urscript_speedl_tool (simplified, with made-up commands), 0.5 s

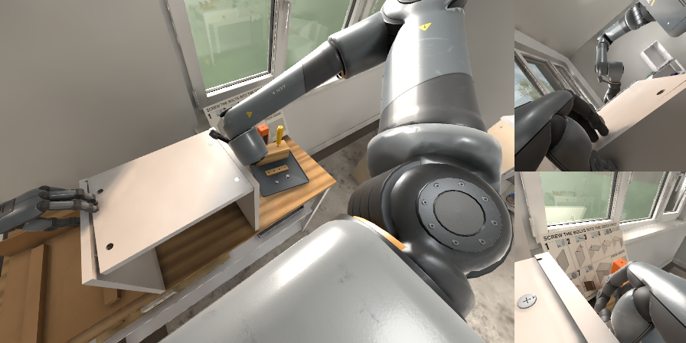R -74 471 433, -44 88 19, 40 0 92, 0, tips 14 44 106, 24 51 109, 6 44 71, -13 40 63. L -410 408 182, 52 78 33, -66 62 -42, 35, tips 16 -14 124, 25 -65 124, 6 -66 124, -13 -41 63. Base. Head -33 54. Camera 1519, 0 80 59, 100 0 0

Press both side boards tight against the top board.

right: speedl(in_tool([-0.006, 0.008, -0.002, 0.00, 0.00, 0.00]), a=5)
right: rq_move(255)
right: set_thumb([0.000, 0.000, 0.000])
right: set_index([0.000, 0.000, 0.000])
right: set_middle([0.000, 0.000, -0.002])
right: set_ring([0.000, 0.002, -0.002])
left: speedl(in_tool([0.007, 0.041, -0.027, 0.49, -0.01, 0.00]), a=5)
left: rq_move(115)
left: set_thumb([0.001, 0.011, 0.000])
left: set_index([0.002, -0.027, 0.000])
left: set_middle([0.000, -0.025, 0.002])
left: set_ring([0.000, 0.000, 0.004])
set_base([0.000, 0.000, 0.000])
set_head([0.00, 0.00])
